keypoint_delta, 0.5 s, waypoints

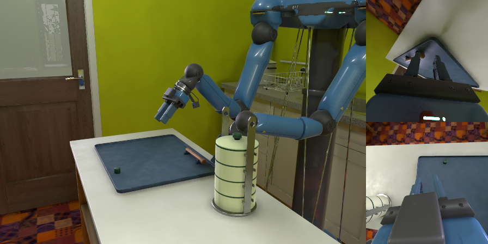R -82 305 1155, -56 72 -41, -58 0 81, 30. L 134 465 1159, -37 79 49, -54 25 -81, 35. Base. Camera 533, 0 27 96, 100 0 0

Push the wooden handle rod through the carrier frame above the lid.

R500500500 L443503536510492533552520490 B500500500
